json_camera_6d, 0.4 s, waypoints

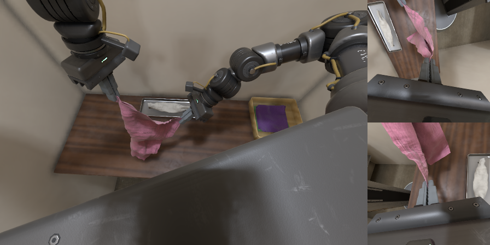R -5 -9 615, -65 54 53, -26 -82 51, 2. L -177 -69 403, -2 56 83, -42 74 -52, 2. Base. Camera 792, 0 -46 -89
{"right": {"position": [-0.005, -0.009, 0.615], "rotation": [-0.713, -0.191, -0.675, -0.265, -0.818, 0.511], "gripper": 0.002}, "left": {"position": [-0.177, -0.069, 0.403], "rotation": [0.907, 0.357, -0.222, -0.420, 0.745, -0.518], "gripper": 0.002}, "base": [0.000, 0.000, 0.000]}

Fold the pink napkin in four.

{"right": {"position": [0.012, -0.018, 0.594], "rotation": [-0.805, -0.104, -0.584, -0.292, -0.787, 0.543], "gripper": 0.003}, "left": {"position": [-0.185, -0.054, 0.404], "rotation": [0.953, 0.252, -0.167, -0.302, 0.761, -0.575], "gripper": 0.003}, "base": [0.000, 0.000, 0.000]}
